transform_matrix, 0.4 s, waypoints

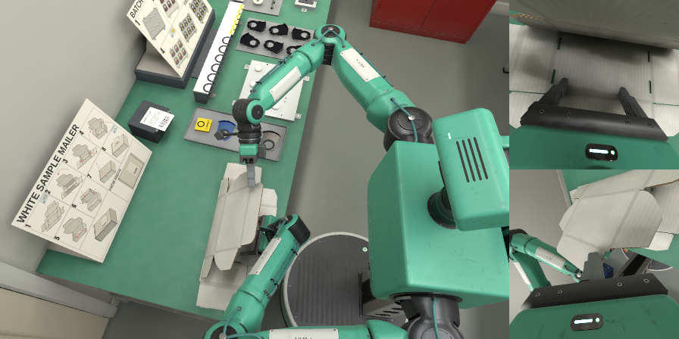R 464 -145 200, -14 73 -67, -4 -68 -73, 0. L 459 -34 18, 63 -6 -77, -10 -99 0, 99. Base. Camera 426 306 1143, 3 -47 -88, -99 -11 2
right matrix: 0.990 -0.044 -0.137 0.464 0.071 -0.678 0.732 -0.145 -0.125 -0.734 -0.668 0.200; gripper: 0.000
left matrix: 0.770 -0.101 0.630 0.459 -0.078 -0.995 -0.064 -0.034 0.633 0.000 -0.774 0.018; gripper: 0.099
base: 0.000 0.000 0.000

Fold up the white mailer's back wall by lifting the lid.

right matrix: 0.999 -0.046 -0.018 0.567 -0.018 -0.673 0.739 -0.151 -0.046 -0.738 -0.673 0.229
left matrix: 0.783 -0.119 0.611 0.459 -0.095 -0.993 -0.073 -0.034 0.615 -0.001 -0.788 0.007
